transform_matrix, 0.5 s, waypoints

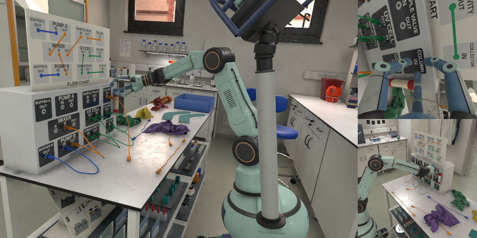R 658 -113 274, 87 36 -33, 49 -60 63, 32, tips 0 -24 146, 21 12 147, -21 13 147. Base. Camera 10 928 455, 27 -93 -25, -95 -29 8
matrix: -0.024 0.488 0.872 0.658 0.713 -0.603 0.357 -0.113 0.700 0.631 -0.334 0.274; gripper: 0.032; thumb: 0.000 -0.024 0.146; index: 0.021 0.012 0.147; middle: -0.021 0.013 0.147
base: 0.000 0.000 0.000

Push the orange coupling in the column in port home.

matrix: 0.185 0.159 0.970 0.663 0.387 -0.919 0.077 -0.110 0.903 0.361 -0.231 0.247; middle: -0.021 0.013 0.146
